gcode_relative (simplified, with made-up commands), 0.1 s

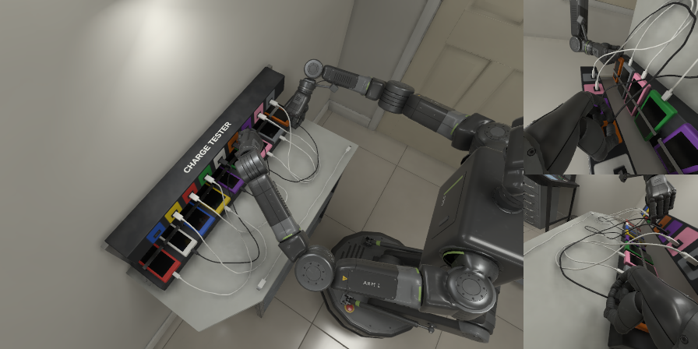R 603 -224 53, -10 15 -98, 22 97 13, 0, tips 18 40 106, 19 53 109, 7 45 63, -10 43 56, -22 42 51. L 705 42 185, 70 -9 -71, 12 99 0, 0, tips 18 -38 105, 21 -54 107, 7 -44 71, -10 -40 63, -21 -39 57. Base. Camera 376 510 1049, 22 -42 -88, -89 -46 -1

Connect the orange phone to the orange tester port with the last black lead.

T2 G91 G1 X1.7 Y-0.1 Z0.3
T2 M100 (thumb) -0.5 2.5 1.5
T2 M100 (index) -0.6 -2.0 1.7
T2 M100 (little) -0.2 -0.1 -1.0
